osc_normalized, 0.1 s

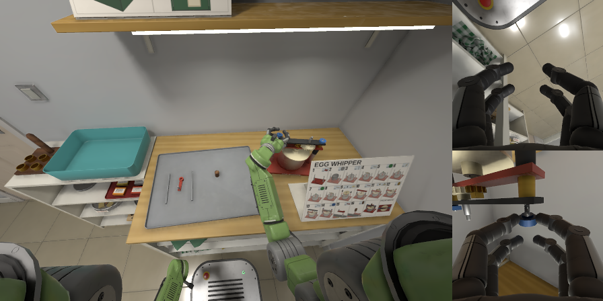R 633 -299 1089, 77 -61 -21, 62 78 0, 21, tips 18 -18 147, 18 19 146, -18 16 145, -18 -15 145. L 130 255 546, -9 24 -97, -83 51 21, 40, tips 18 28 147, 18 -28 147, -18 -28 147, -18 28 147. Base. Camera 108 -5 1621, 64 -4 -77, -7 -100 0

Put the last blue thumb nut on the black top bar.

[0.000, 0.000, 0.000, 0.000, 0.000, 0.000, 0.81, 0.000, 0.000, 0.000, 0.000, 0.008, 0.005, 0.000, 0.000, 0.000, 0.000, 0.000, 0.000, 0.000, 0.000, 0.000, 0.000, 0.000, 0.000, 0.37, 0.000, 0.000, 0.000, 0.000, 0.000, 0.000, 0.000, 0.000, 0.000, 0.000, 0.000, 0.000, 0.000, 0.000, 0.000]
